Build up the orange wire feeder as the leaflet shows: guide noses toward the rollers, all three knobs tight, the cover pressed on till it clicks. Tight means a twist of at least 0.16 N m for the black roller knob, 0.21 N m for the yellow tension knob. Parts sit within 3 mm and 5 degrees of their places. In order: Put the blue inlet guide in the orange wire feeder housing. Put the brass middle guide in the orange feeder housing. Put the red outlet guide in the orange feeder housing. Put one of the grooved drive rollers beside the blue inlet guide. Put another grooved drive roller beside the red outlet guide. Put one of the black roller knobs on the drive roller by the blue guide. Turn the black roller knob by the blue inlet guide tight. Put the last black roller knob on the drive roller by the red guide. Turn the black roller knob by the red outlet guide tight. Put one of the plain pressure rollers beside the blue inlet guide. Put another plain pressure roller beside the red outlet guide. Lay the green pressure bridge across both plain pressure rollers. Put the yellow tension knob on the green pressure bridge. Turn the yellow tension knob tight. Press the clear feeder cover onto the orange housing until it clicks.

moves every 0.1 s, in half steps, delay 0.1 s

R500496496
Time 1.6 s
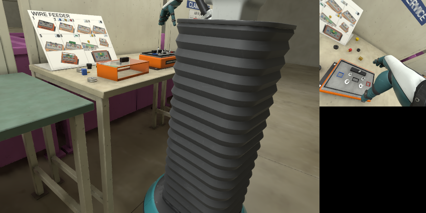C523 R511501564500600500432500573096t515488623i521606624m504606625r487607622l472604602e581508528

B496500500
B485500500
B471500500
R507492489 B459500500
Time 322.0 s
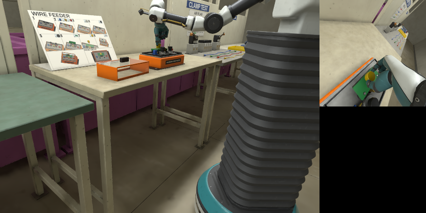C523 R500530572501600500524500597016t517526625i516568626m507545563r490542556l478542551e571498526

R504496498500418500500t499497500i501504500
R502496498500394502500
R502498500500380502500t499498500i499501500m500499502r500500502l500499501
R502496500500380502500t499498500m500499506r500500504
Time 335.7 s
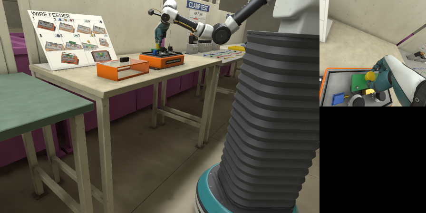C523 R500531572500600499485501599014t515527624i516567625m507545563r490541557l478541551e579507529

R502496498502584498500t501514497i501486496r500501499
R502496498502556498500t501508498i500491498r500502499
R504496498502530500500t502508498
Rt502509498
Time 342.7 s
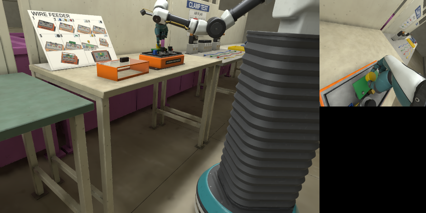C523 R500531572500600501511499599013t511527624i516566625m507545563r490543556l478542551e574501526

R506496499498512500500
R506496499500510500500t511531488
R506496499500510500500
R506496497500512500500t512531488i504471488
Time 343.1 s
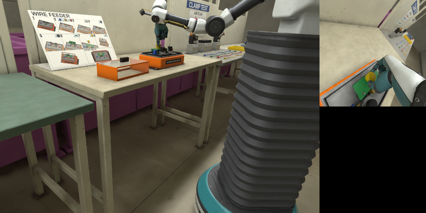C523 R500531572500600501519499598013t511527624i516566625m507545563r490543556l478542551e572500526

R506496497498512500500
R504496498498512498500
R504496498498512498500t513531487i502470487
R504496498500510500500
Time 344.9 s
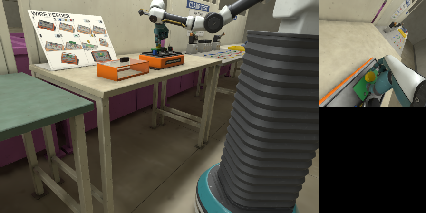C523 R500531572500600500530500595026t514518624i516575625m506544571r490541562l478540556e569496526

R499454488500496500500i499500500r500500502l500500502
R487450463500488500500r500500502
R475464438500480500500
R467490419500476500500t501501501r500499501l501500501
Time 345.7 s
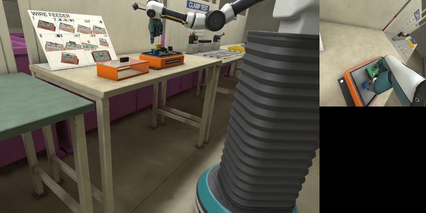C523 R489527548501600500504500600025t515519625i515575625m506544574r490540566l478539559e567494511

R469524423500476502500
R475518440500482502500
R484510458500488500500
R494504477
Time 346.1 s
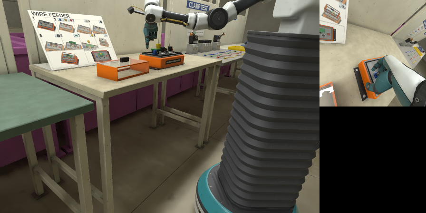C523 R483532534501600500489500599025t515519625i515575625m506544574r490540566l478539560e566493504

R501498492500498502500
hold
hold
hold
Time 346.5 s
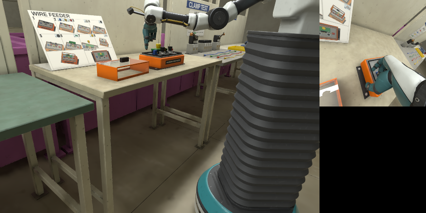C523 R483532534500600500489500599025t515519625i515575625m506544574r490540566l478539560e567493503

B501502499
B503507496
B505513492
R501496494 B507520488
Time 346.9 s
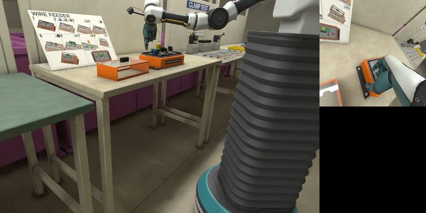C523 R483532534500600500490500600025t515519625i515575625m506544574r490540566l478539560e566493501

B509526484
B512532481
B515537478
B517543474
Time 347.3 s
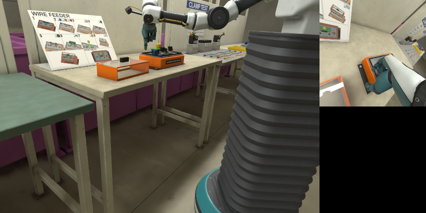C523 R483532528500600500496500600025t515519625i515575625m506544574r490540566l478539560e563493492

B518547470
B520552467
B522555466
B524559464
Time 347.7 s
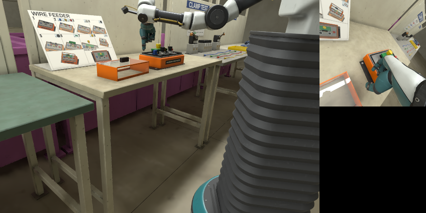C523 R480532520500600500507500600025t515519625i515575625m506544574r490540566l478539560e557493477

B525562462
B526565460
B527566460
B527567459
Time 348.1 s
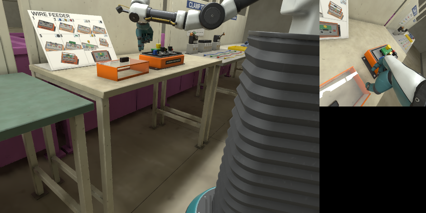C523 R477532512500600500517500599025t515519625i515575625m506544574r490540566l478539560e548493459

B528568458
B528568458
B527566459
B527567459
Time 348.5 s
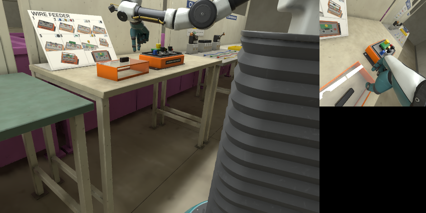C523 R472532501500600500531500595025t515519625i515575625m506544574r490540566l478539560e536493441

B525564461
B525563461
B524559463
B522555466
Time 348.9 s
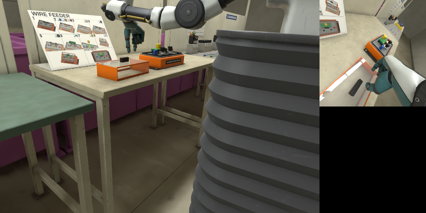C523 R467532494500600500540500592025t515519625i515575625m506544574r490540566l478539560e523493426

B520552468
B518547471
B517543474
B515537478
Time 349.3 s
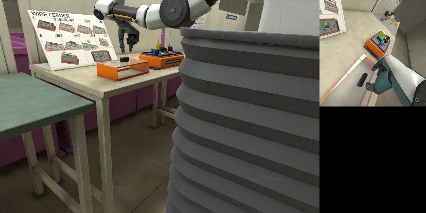C523 R461532488500600500549500587025t515519625i515575625m506544574r490540566l478539560e512493416

B512532481
B510526484
B508520487
B505514491
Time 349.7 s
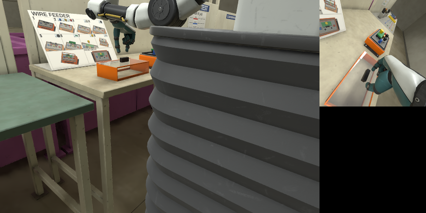C523 R459532486500600500553500585025t515519625i515575625m506544574r490540566l478539560e506493410

B502507496
hold
hold
hold
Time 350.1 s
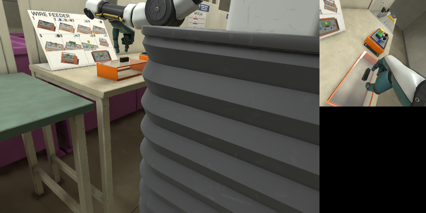C523 R459532485500600500553500585025t515519625i515575625m506544574r490540566l478539560e505493409

R498496498
hold
hold
hold
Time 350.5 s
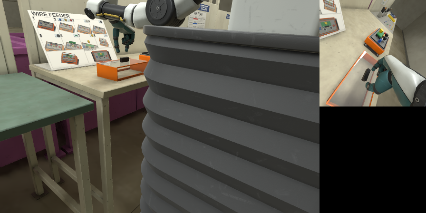C523 R459532485500600500553500585025t515519625i515575625m506544574r490540566l478539560e505493410

hold
hold
Rt500488500i500511500
Rt500487500i500513500
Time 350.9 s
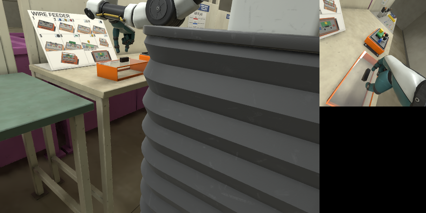C523 R459532486500600500553500585035t515513625i515581626m506544574r490540566l478539560e505493410

hold
hold
hold
hold
R504502504
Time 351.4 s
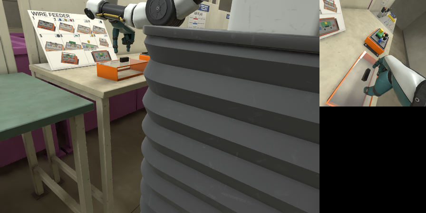C523 R459532486500600500553500585045t515506625i515588625m506544574r490540566l478539560e505493410

R509514515500502500500
R510526519
R509536513500502500500
R504536504
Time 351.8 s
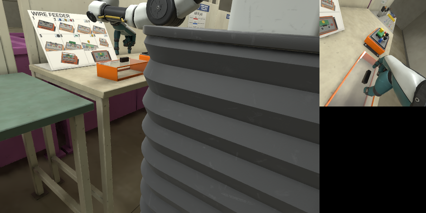C523 R460537489500600500554500584045t515506625i515588625m506544574r490540566l478539560e505492412

R502528498
R500516496
hold
hold
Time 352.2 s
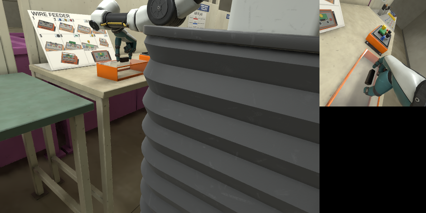C523 R460542489500600500554500584045t515506625i515588625m506544574r490540566l478539560e505492412

hold
Rt500503500i500495500
hold
Ri500495500
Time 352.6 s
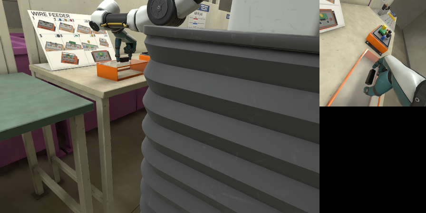C523 R460542489500600500554500584041t515508625i515584625m506544574r490540566l478539560e505492412

Rt500503500i500495500
Ri500495500
Rt500502500i500495500
Rt500503500i500495500
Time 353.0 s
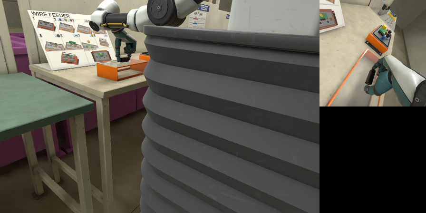C523 R460542489500600500554500584034t515511625i515578625m506544574r490540566l478539560e505492412

Ri499500500
Rt500504500i500501500
Rt500504500i500501500
Rt500504500
Rt500501500i500499500
Rt501507499i501492499m500500499r500500499l501500499
Rt501514498i501485498m501500497r500500497l501500497
Rt501519496i502481496
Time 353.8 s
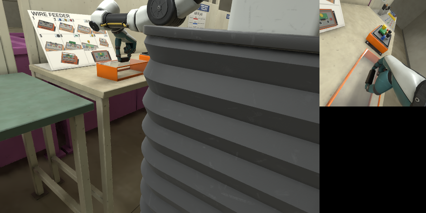C523 R460542489500600500554500584029t515516625i515576625m506544572r490540564l479539558e505492412

Rm500500497r500500497l501500497
Rt501520496i502481496m500500497r500500497l501501497
Rm500500497r500500497
R502484498m500500497r500500497l500500498
R502466498m500500497r500500497l500500498
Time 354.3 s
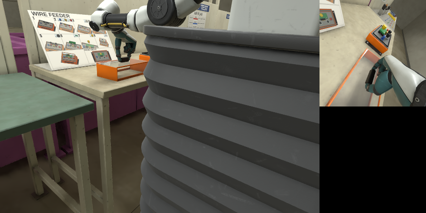C523 R460542489500600500554500584028t515517624i515576625m506544567r491540560l479540554e506492412

R506442503
R515420509500502500500m500500497r499501498l500501498
R528412521
R539418532500502500500
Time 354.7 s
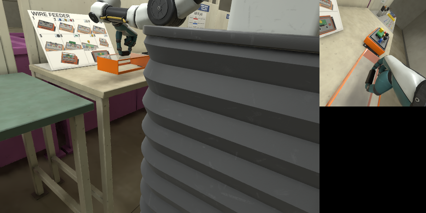C523 R462531491500600500555500584028t515517624i515576625m506544564r490540558l479540552e506492414

R547426538500504500500m500501499r500502499l500501499
R553428543500504500500
R553430543500504500500
R551436541500504500500
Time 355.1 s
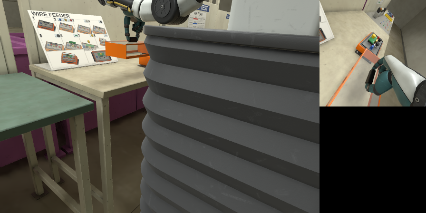C523 R474515501500600500557500582029t515517624i515576625m506545563r490542556l478541551e510489421

R543444534500504500500
R534454527
R523470516
R510484505
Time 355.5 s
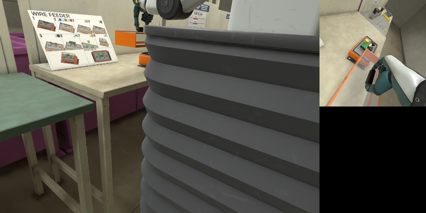C523 R481507507500600499558501581029t515517624i515576625m506545563r490542556l478541551e513485427

hold
R500494496
hold
hold
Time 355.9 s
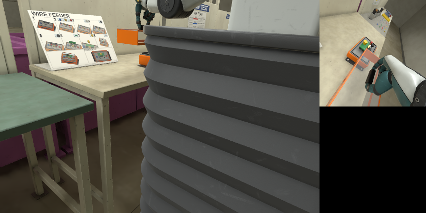C523 R481506507500600500558500581029t515517624i515576625m506545563r490542556l478541551e513485427

B502494500
B505483499
B508471498
B510461498
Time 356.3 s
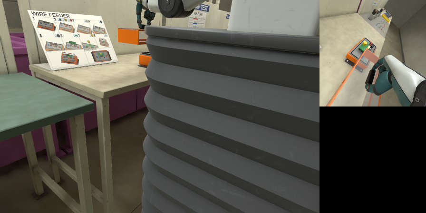C523 R485505515500600500559500581029t515517624i515576625m506545563r490542556l478541551e516485434

B512452498
B514446497
B516442497
B516442497
